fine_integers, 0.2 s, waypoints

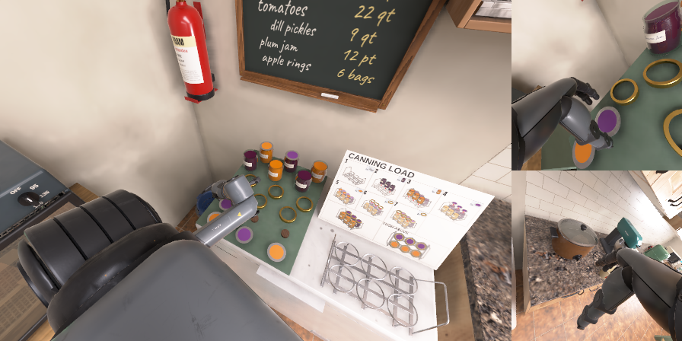R 429 -499 443, 2 -1 -100, 82 -57 2, 96, tips 17 -13 122, 29 106 123, 6 107 125, -18 107 121. L 370 430 64, -1 3 -100, -8 -100 -3, 78, tips 16 1 124, 28 -94 125, 6 -94 125, -13 -41 66. Base. Camera 110 51 740, 51 43 -75, 65 -76 0
42923,-49945,44273,27691,14396,153,9600,1685,-1270,12193,2906,10596,12349,560,10700,12461,-1797,10679,12108,36971,43025,6392,-31109,1263,162,7805,1643,50,12391,2789,-9402,12469,560,-9407,12478,-1314,-4051,6622,0,0,0

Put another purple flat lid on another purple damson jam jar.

42935,-49948,44272,27692,14396,156,9600,1682,-1267,12195,2905,10593,12350,560,10697,12462,-1797,10676,12109,36945,43053,5627,-31140,1275,220,7819,1655,51,12394,2773,-9427,12544,560,-9425,12479,-1318,-4049,6630,1,2,0
